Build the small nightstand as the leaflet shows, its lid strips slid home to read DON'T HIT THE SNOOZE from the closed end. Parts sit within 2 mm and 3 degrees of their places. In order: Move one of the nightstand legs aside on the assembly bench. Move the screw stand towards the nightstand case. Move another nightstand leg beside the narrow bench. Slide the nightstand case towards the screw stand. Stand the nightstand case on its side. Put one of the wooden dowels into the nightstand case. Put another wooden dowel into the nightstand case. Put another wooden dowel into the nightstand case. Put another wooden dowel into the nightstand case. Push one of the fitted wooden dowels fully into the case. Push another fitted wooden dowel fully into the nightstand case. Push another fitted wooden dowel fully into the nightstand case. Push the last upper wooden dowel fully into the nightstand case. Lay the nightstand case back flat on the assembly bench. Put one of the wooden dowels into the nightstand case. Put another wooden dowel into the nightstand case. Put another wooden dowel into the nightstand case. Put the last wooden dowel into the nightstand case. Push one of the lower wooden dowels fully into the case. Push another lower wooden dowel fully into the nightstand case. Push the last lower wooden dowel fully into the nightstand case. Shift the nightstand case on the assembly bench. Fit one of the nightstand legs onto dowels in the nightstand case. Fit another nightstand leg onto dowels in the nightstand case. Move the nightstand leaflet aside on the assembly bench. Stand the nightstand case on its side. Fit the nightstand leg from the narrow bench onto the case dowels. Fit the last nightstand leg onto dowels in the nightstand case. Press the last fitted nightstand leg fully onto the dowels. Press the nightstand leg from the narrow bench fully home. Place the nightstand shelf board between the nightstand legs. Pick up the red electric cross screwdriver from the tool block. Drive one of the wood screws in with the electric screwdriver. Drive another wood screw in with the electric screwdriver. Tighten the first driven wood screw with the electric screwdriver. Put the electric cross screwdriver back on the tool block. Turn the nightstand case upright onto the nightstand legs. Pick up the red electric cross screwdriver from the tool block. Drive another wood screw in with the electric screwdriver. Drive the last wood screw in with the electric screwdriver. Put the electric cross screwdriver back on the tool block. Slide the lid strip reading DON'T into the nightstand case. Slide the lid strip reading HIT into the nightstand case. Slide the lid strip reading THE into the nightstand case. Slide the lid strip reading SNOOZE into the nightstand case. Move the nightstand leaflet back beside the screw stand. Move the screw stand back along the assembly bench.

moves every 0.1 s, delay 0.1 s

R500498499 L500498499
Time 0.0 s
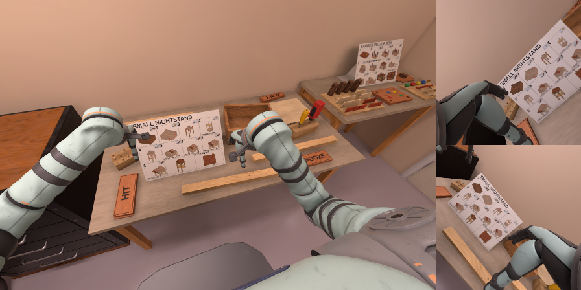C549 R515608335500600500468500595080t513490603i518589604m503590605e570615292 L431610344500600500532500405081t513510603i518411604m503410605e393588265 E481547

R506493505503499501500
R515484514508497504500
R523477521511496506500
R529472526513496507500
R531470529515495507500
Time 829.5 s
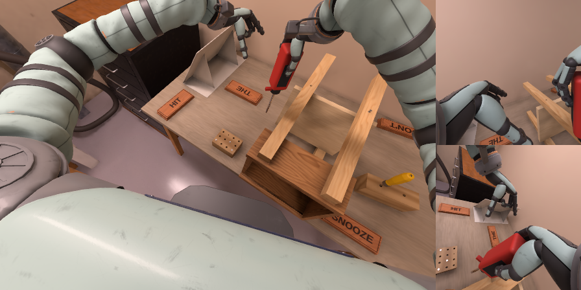C564 R537575341493600494498506600036t510516604i518564606m503566605e597564286 L523576367557579478447515417060t513510603i513412604m505464562e420559327 E515562

R466535499502503500500
R470539500503503499500t501521495
R473541501503504499500
R476543501503504499500
R480544502503504499500
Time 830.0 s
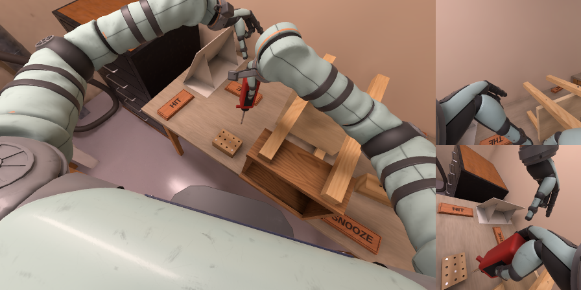C564 R519596342495600498504502600036t509516604i519564606m503566605e583578287 L523576367557579478447515417060t513510603i513412604m505464562e420560327 E515562

R484545504503504499500
R488546504502504499500
R493542502502503499500
R497535501
R501525500
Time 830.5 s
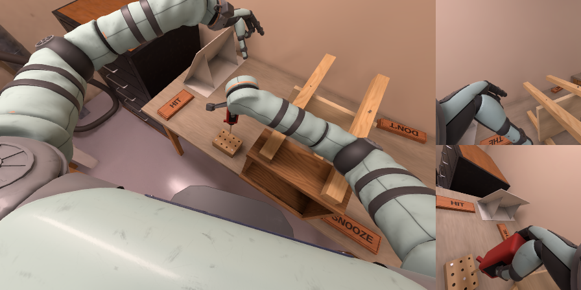C564 R510623344497600503511497599036t509516604i519564606m504566605e574590283 L523576367557579478447515417060t513510603i513412604m505464562e420559327 E515562

R502517499
R502507498
hold
R502498499
hold
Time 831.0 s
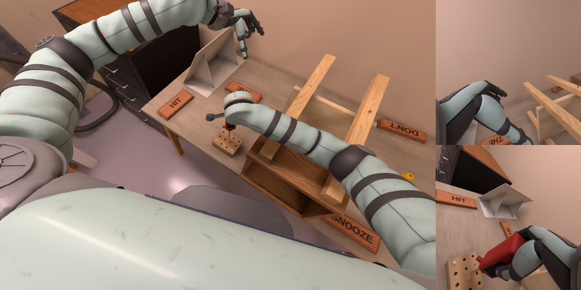C564 R510630344497600503511497599036t509516604i518564606m503566605e574592282 L523576367557579478447515417060t513510603i513412604m505464562e420560327 E515562

hold
R501497497
R501498496t504520495
R501498496
R501498496
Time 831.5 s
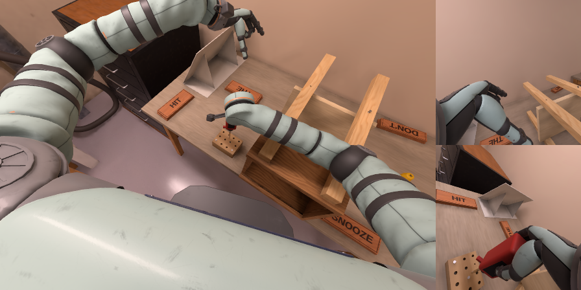C564 R510630344497600503511497599036t509516604i519564606m503566605e574592281 L523576367557579478447515417060t513510603i513412604m505464562e420560327 E515562

hold
hold
hold
hold
R501497498
R502497498
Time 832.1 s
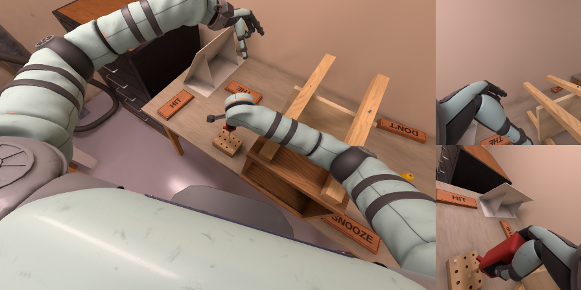C564 R510631343497600503511497599036t510516604i519564606m503566605e574593281 L523576367557579478447515417060t513510603i513412604m505464562e420560327 E515562

hold
Rt502520495
hold
hold
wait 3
R503502499499500500500
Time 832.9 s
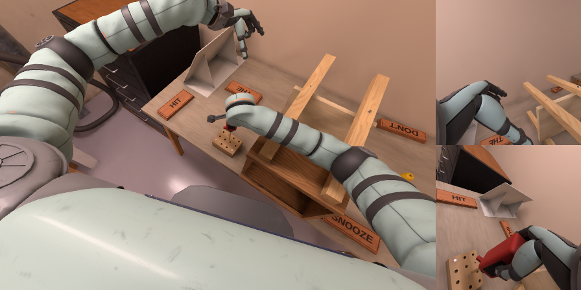C564 R511631343497600503511497599036t510516604i519564606m503566605e575593281 L523576367557579478447515417060t513510603i513412604m505464562e420560327 E515562

R504507499
R503509499499500500500
R502507499
R501503499
hold
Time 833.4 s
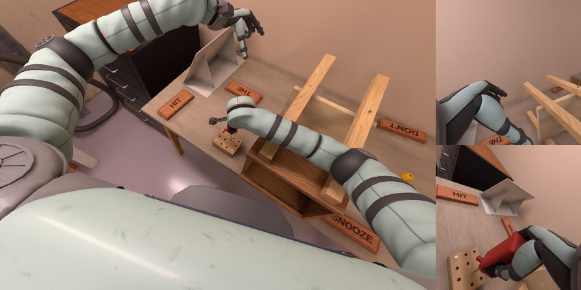C564 R512635343497600501511499599036t510516604i519564606m503566605e575594280 L523576367557579478447515417060t513510603i513412604m505464562e420560327 E515562

hold
hold
R501499498t501520496
R501500498
R501501499
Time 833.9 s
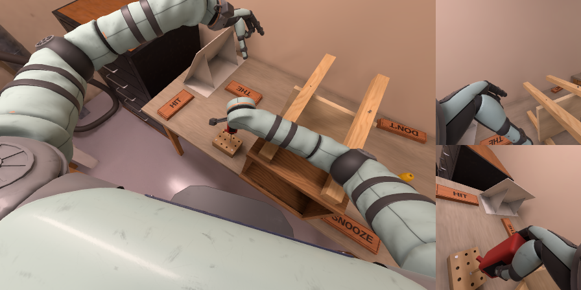C564 R512636343497600501511499599036t509516604i518564606m503566605e575594280 L523576367557579478447515417060t513510603i513412604m505464562e420560327 E515562

R500502499
hold
R501501498
hold
R501499499
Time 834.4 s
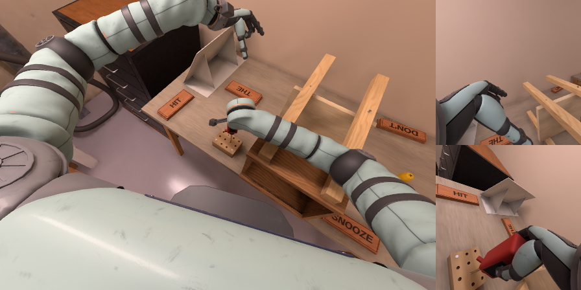C564 R512636343497600502511499599036t508516604i518564605m504566605e575594280 L523576368557579478447515417060t513510603i513412604m505464562e420560327 E515562

Rt504521495
hold
hold
hold
hold
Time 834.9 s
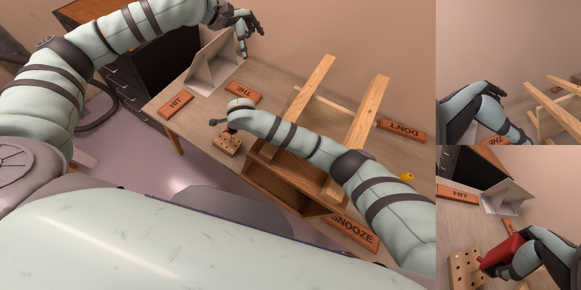C564 R512636343497600501511499599036t508516604i518564605m504566605e575594280 L523576367557579478447515417060t513510603i513412604m505464562e420560327 E515562

hold
hold
R501495499
R501491499
R500484499
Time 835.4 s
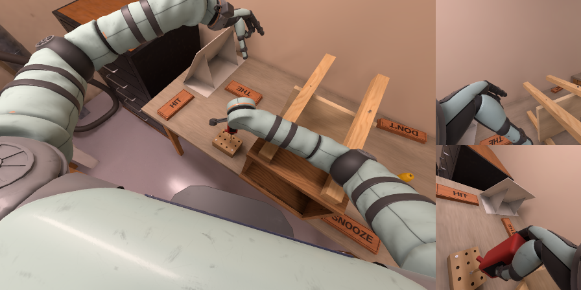C564 R512635343497600501511499599036t509516604i518564605m504566605e575594280 L523576367557579478447515417060t513510603i513412604m505464562e420560327 E515562

R500478498
R500474498
R500473499
R500474499
R501476499
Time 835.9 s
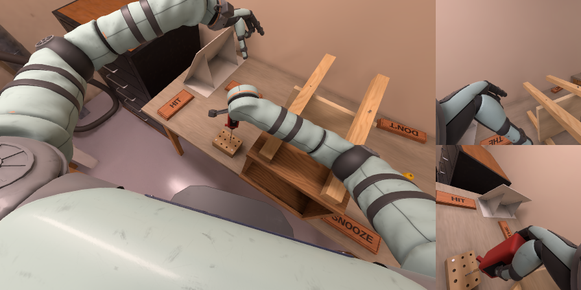C564 R512624343497600501511499599036t509516604i518564605m504566605e575592282 L523576367557579478447515417060t513510603i513412604m505464562e420560327 E515562

R501484499
hold
hold
hold
hold
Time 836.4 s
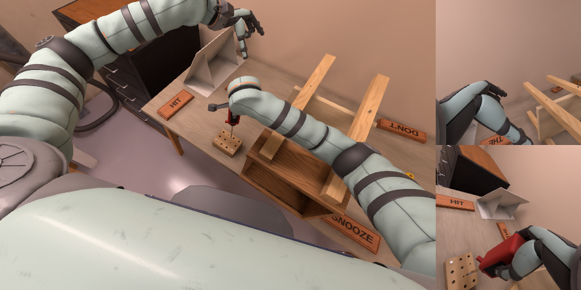C564 R512619343497600501511499599036t509516604i518564605m504566605e575590283 L523576367557579478447515417060t513510603i513412604m505464562e420560327 E515562

hold
R500498498
hold
R501498498
hold
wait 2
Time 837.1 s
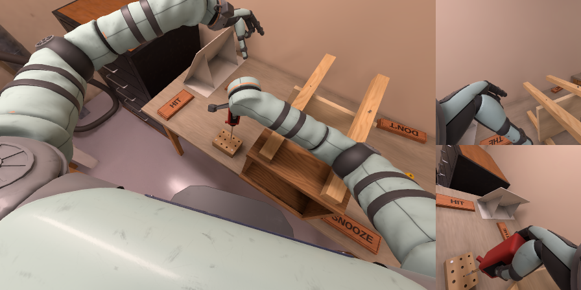C564 R512620343497600501511499599036t509516604i518564605m504566605e575591282 L523576367557579478447515417060t513510603i513412604m505464562e420560327 E515562

hold
hold
R509484502e507491505
R519469505
R527460506
R530456507
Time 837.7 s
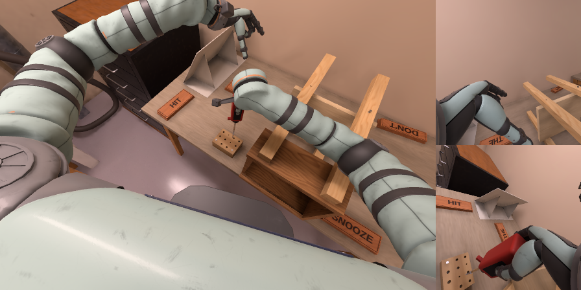C564 R516614344497600501511499599036t509516604i518564605m503566605e578587284 L523576367557579478447515417060t513510603i513412604m505464562e420559327 E515562

R531454508
R532454509
R532455509
R532456509
R533457509
